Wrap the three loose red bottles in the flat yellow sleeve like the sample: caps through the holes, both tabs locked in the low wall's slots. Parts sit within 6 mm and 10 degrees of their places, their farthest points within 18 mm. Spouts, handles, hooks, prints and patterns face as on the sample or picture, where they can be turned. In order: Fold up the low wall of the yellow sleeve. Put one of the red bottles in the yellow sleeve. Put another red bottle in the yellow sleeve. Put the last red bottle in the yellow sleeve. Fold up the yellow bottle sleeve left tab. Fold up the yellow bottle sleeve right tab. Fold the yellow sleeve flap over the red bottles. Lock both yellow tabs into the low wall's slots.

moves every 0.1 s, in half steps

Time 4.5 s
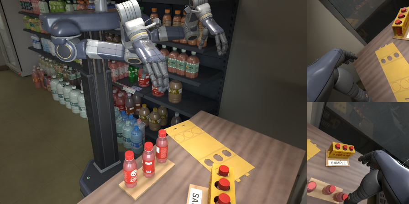C529 R499572419499600500564500423096t515488623i521606624m504606625r487607622l472604602e477569496 L566568499499600500436500577096t515512623i521394624m504394625r487393622l472396602e556561583

B506516490
B503508495
hold
hold
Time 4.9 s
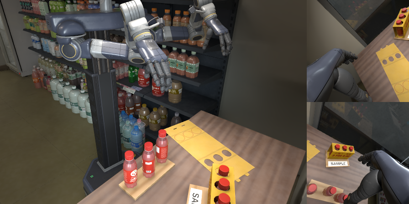C529 R501572420500600500562500422096t515488623i521606624m504606625r487607622l472604602e480569497 L570567498499600500438500578096t515512623i521394624m504394625r487393622l472396602e561561582

hold
hold
hold
hold
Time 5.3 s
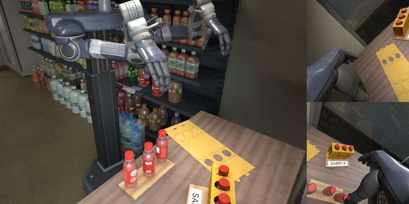C529 R501572419500600500562500422096t515488623i521606624m504606625r487607622l472604602e480569497 L569567498500600500438500578096t515512623i521394624m504394625r487393622l472396602e561562582

L496498500i499500500m500508500r500502501
Li497500500m500530494r500525500l501510505
Li495500500m501553474r501555484l504540505
Li495500500m502550454r502558458l507562483
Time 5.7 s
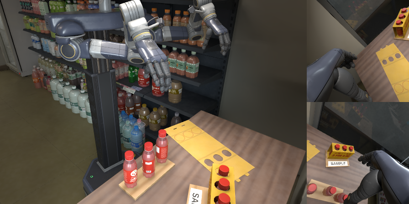C529 R501572420500600500562500422096t515488623i521606624m504606625r487607622l472604602e480569497 L569567498500600500438500578085t515512623i518395624m505428617r488423620l473412609e561562582

Lm502528458r502536446l506551456
Lm501508476r501512464l503523457
Lr501501486l500501475
Lm500501498r500500496l500499494
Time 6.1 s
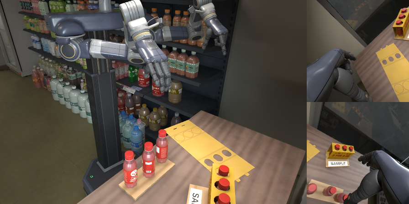C529 R501572420500600500562500422096t515488623i521606624m504606625r487607622l472604602e480569497 L569567498500600500438500578072t515512623i515395624m506456575r490460568l479462563e561562582

Lr500500498l501500498
Rr500499500 Ll501500498
R496498500i501500500m501500500r500480501l501492504
Ri502500500m502500500r501448487l503463506
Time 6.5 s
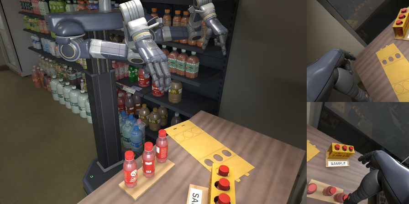C529 R501572419500600500562500422096t515488623i522605624m505606625r487593623l472599605e480569497 L569567498500600500438500578071t515512623i515395624m506457574r490460566l479461560e561562582

Ri502500500r502438457l507439486 Ll500500499
Rr502460447l506448460
Rl504475456
Rr501499488l500497475
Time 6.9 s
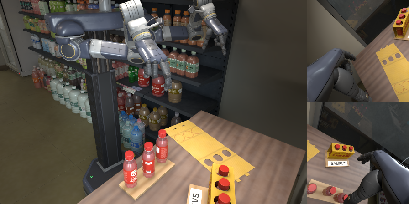C529 R501572419500600500562500422096t515488623i523606624m506606625r490540569l479538567e480569497 L569567498500600500438500578071t515512623i515395624m506457574r490460566l479461560e561562582

Rr500500498l501500492
Rr500500498l501500498
Rr500500498l500500498
R495496498498502499500r500500498l500500498
R493492492494504499500r500500498l500500498
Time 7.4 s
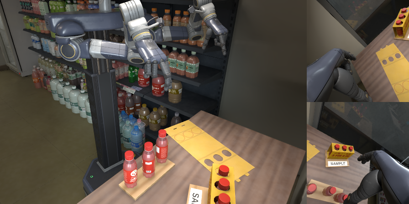C529 R501572419500600500562500421096t515488623i523606624m506606625r490540568l479539562e480569497 L569567498500600500438500578071t515512623i515395624m506457574r490460566l479461560e561562582

R491488487490504502500l500500498e499512488
R490484484488506503500e498520481
R489482482484508501500e497522479
R489476480479508502500e496524480
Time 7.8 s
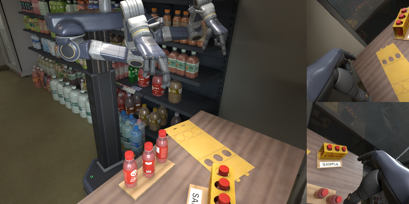C529 R499569416498600492559494419096t515488623i523606624m506606625r490540566l478539560e480573494 L569567498500600500438500578071t515512623i515395624m506457574r490460566l479461560e561562582

R488474479477508503500e494528475
R489470482476508504500e492534474
R492468483472508505500e489536471
R495468482469508506500e486540467
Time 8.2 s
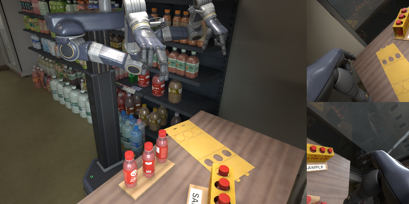C529 R498562410494596471553479418096t515488623i523606624m506606625r490540566l478539560e478580489 L569567498500600500438500578071t515512623i515395624m506457574r490460566l479461560e561562582

R500468487468506507500e485540467
R507470494465504508500e481542465
R513474500465502508500e476548465
R519480506465500510500e472550465
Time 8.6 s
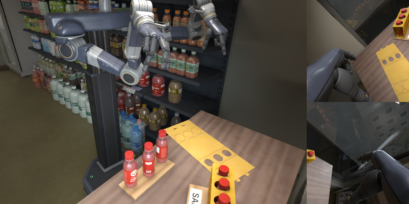C529 R500555408487584448552462424096t515488623i523606624m506606625r490540566l478539560e474590481 L569567498500600500438500578071t515512623i515395624m506457574r490460566l479461560e561562582

R527488512464496512500e469548466
R535498520466492513500e465550466
R543510526467490514500e462548467
R549524533468486516500e459548470
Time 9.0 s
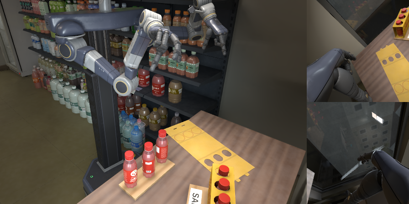C529 R508554411482566427560448439096t515488623i523606624m506606625r490540566l478539560e466601474 L569567498500600500438500578071t515512623i515395624m506457574r490460566l479461560e561562582

R552540539470482517500e455548473
R555556547474480519500e453548474
R555574554478478519500e451544478
R553590557482474520500e449542481
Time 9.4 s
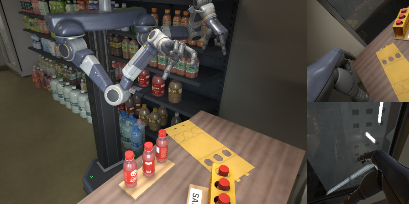C529 R521566421486547413575448460096t515488623i523606624m506606625r490540566l478539560e456611468 L569567498500600500438500578071t515512623i515395624m506457574r490460566l479461560e561562582

R550606564486472522500e448540485
R542618572492470523500e449538487
R533628577496470523500e449536492
R523636581501470522500e449534496
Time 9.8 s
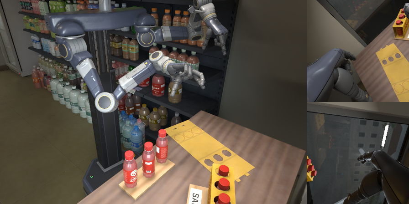C529 R530587434497538408588458480096t515488623i523606624m506606625r490540566l478539560e444620466 L569567498500600500438500578071t515512623i515395624m506457574r490460566l479461560e561562582

R511640586503470523500e450532499
R500640592507470523500e453528503
R489638596510470522500e456526504
R477632597512472521500e457524507
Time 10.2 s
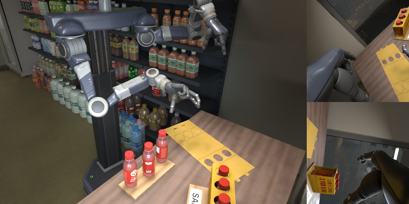C529 R533623456513543410597476503096t515488623i523606624m506606625r490540566l478539560e434627466 L569567498500600500438500578071t515512623i515395624m506457574r490460566l479461560e561562582

R469626598515474520500e460522510
R463616600518474519500e465520510
R458606597518476519500e468518512
R455594594517480516500e472514514
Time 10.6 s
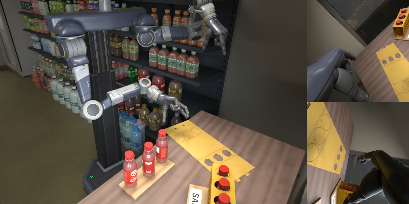C529 R525650478523555420597490520096t515488623i523606624m506606625r490540566l478539560e425631469 L569567498500600500438500578071t515512623i515395624m506457574r490460566l479461560e561562582

R452582590518482515500e474512514
R451570583516484514500e476512513
R454558576514486513500e482510511
R458548567515488511500e484508510
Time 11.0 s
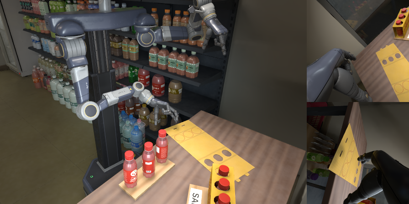C529 R516666497526566430595497532096t515488623i523606624m506606625r490540566l478539560e420634472 L569567498500600500438500578071t515512623i515395624m506457574r490460566l479461560e561562582

R463538558513488510500e485506509
R467528549510490507500e488506508
R474520537508494506500e492504507
R482514525505496504500e496502505
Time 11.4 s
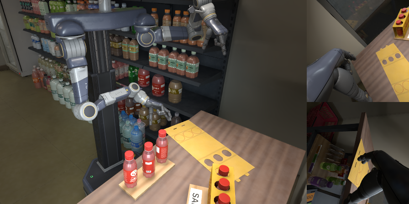C529 R509673508527573437592499538096t515488623i523606624m506606625r490540566l478539560e417635474 L569567498500600500438500578071t515512623i515395624m506457574r490460566l479461560e561562582

R489508515
R494502504502500501500
hold
R498498499
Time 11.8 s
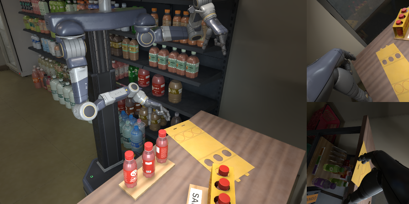C529 R507675510526574439592500539096t515488623i523606624m506606625r490540566l478539560e416636474 L569567498500600500438500578071t515512623i515395624m506457574r490460566l479461560e561562582

hold
hold
L498500499
L499504497498502499500
L503508493497504501500e502522495
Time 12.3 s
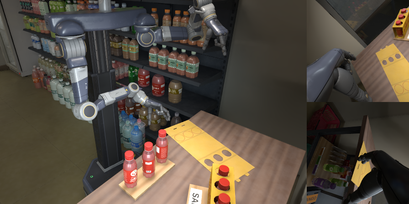C529 R508675510526575439592500539096t515488623i523606624m506606625r490540566l478539560e417636474 L570568498500600499439500579071t515512623i515395624m506457574r490460566l479461560e561562582

L508514488495506502500e504534486
L511522481492508503500e502542486
L513530477491508505500e501554483
L512540475491508505500e498564475
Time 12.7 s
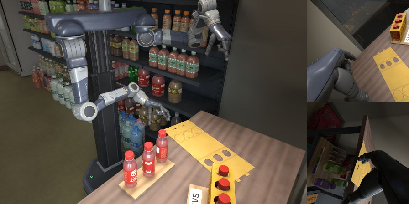C529 R508675510526575439592500539096t515488623i523606624m506606625r490540566l478539560e417636474 L573574493496600494443503582071t515512623i515395624m506457574r490460566l479461560e561571579

L515548472489508504500e494574475
L517556468489510504500e487578474
L515568467489510504500e481584469
L511576466490510502500e474588470
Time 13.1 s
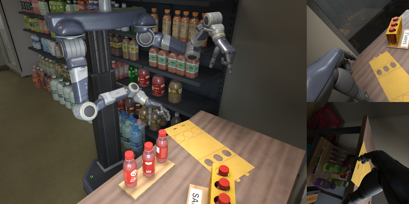C529 R508675510526574439592500539096t515488623i523606624m506606625r490540566l478539560e417636474 L577588486492599486449508586071t515512623i515395624m506457574r490460566l479461560e559589573

L511584466492510503500e466590469
L509592467493510501500e458588467
L505600469494510499500e448588470
L502608472495510496500e441584471
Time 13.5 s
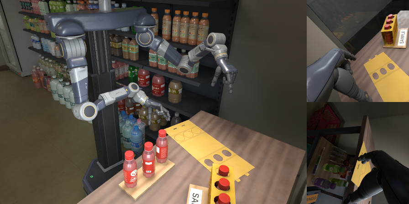C529 R508675510526575439592500539096t515488623i523606624m506606625r490540566l478539560e417636474 L579609478490598482456511589071t515512623i515395624m506457574r490460566l479461560e550608566

L500616476499510493500e436578473
L495622482502512492500e432572476
L489624491505512494500e430564481
L481624498508512493500e430554485
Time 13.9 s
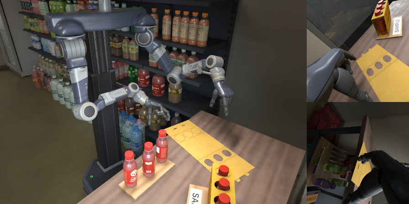C529 R508675510526575439592500539096t515488623i523606624m506606625r490540566l478539560e417636475 L578637475493599486465511593071t515512623i515395624m506457574r490460566l479461560e535625561

L476622504509512491500e430546490
L472616509510512492500e434540494
L467604514512512492500e442532498
L467590515512510492500e449524501
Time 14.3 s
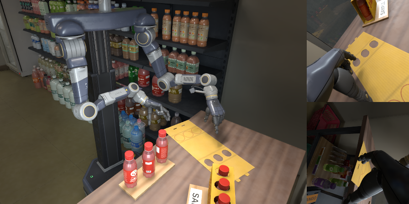C529 R508675510526575439592500539096t515488623i523606624m506606625r490540566l478539560e417636475 L572662477497600494474505597071t515512623i515395624m506457574r490460566l479461560e520634559

L470574517510508493500e459518503
L475556515508508497500e468512503
L482536511505506498500
L489518504
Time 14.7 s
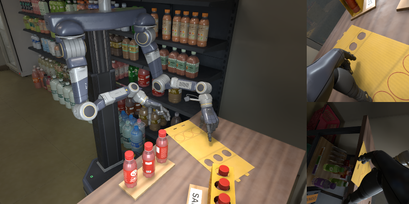C529 R508675510526575439592500539096t515488623i523606624m506606625r490540566l478539560e417636475 L568673480500600500479500598071t515512623i515395624m506457574r490460566l479461560e513637560

L495506502
hold
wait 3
L496496500
L496494500
